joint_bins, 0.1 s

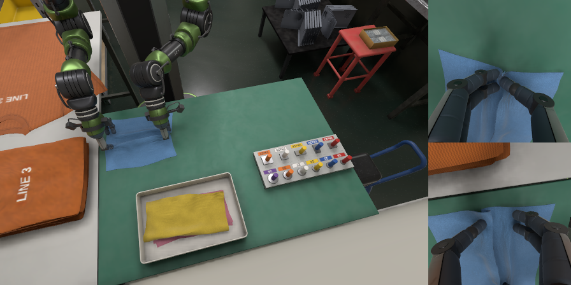R joints -8 -15 119 -7 -69 -169, 411 -183 22, -9 0 -100, -100 4 9, 40, tips 0 -29 146, 12 28 147, -12 28 147. L joints -36 -5 108 -24 -71 -141, 428 18 16, -1 0 -100, 100 2 -1, 0, tips 0 8 142, 12 -8 145, -12 -6 144. Torso joints 636. Base. Camera 861 95 707, -45 11 -89, 24 97 0

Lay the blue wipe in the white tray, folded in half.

128 129 127 128 128 128 83 128 128 128 128 128 128 128 128 128 128 128 128 128 128 128 0 128 128 128 128 128 128 128 128 128 128 128 128 128
